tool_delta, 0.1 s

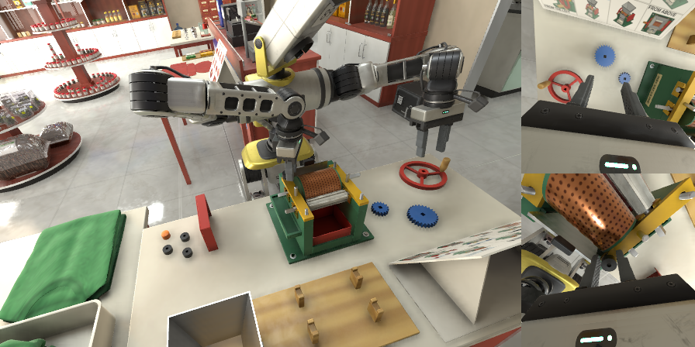R 37 463 561, 0 100 1, -29 1 -96, 29. L 409 428 565, 5 98 -20, -97 0 -25, 50. Base. Camera 661, -7 63 77, 99 11 0

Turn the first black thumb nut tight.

R497495500499500500499 L500500500500500500500 B500500500
